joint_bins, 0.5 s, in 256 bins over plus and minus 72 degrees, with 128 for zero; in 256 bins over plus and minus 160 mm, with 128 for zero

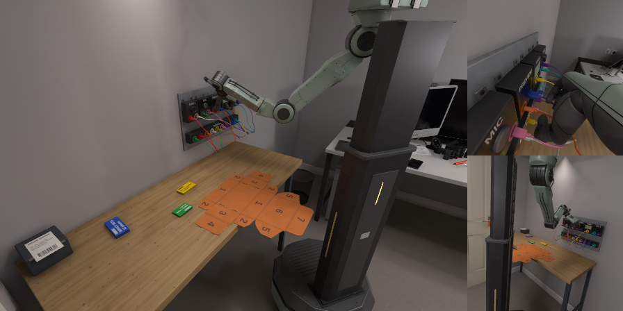R joints -59 37 82 -48 -108 107, 556 464 316, 39 23 -89, 51 -86 0, 18, tips 22 30 130, 23 82 131, 8 52 88, -13 48 79. Torso joints 784. Base. Camera -739 787 689, 85 -26 -45, -30 -96 0

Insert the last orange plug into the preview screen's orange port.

122 102 175 120 123 117 36 128 129 127 128 128 128 127 129 128 128 128 128 128 128 128 128
